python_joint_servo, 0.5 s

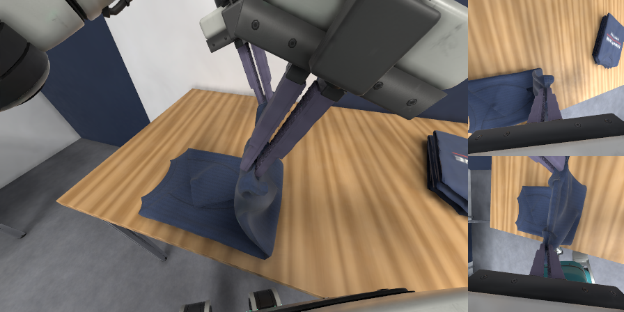R joints 153 39 -104 122 -38 72 100, 283 -58 260, 12 30 -95, -37 -87 -32, 8. L joints 112 -5 -79 47 -59 97 38, 461 -124 259, -16 -37 -91, -36 -84 40, 7. Torso joints 238. Base. Head -8 45. Camera 151 -11 409, 70 -10 -71, -14 -99 0
right.servo_j([2.676, 0.688, -1.818, 2.121, -0.662, 1.259, 1.740])
right.gripper.move(0.008)
left.servo_j([1.963, -0.089, -1.381, 0.826, -1.026, 1.692, 0.670])
left.gripper.move(0.007)
torso.move(0.238)
base.move(0.000, 0.000, 0.000)
head.move(-0.141, 0.787)

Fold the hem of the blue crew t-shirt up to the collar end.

right.servo_j([2.699, 0.725, -1.828, 2.148, -0.665, 1.274, 1.777])
right.gripper.move(0.006)
left.servo_j([1.972, -0.162, -1.377, 0.744, -1.025, 1.707, 0.630])
left.gripper.move(0.005)
base.move(0.000, 0.000, 0.034)
